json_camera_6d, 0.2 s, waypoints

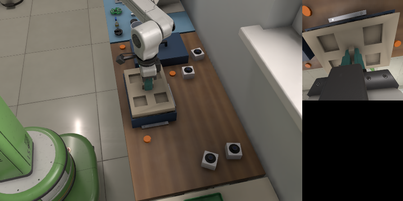R -12 -57 989, 2 62 79, 19 77 -61, 13. Base. Camera 832, -2 -62 -78
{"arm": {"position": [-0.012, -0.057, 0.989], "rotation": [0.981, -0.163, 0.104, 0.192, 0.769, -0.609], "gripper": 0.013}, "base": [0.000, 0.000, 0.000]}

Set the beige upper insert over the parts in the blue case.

{"arm": {"position": [-0.012, -0.054, 0.993], "rotation": [0.981, -0.163, 0.103, 0.192, 0.769, -0.609], "gripper": 0.000}, "base": [0.000, 0.000, 0.000]}
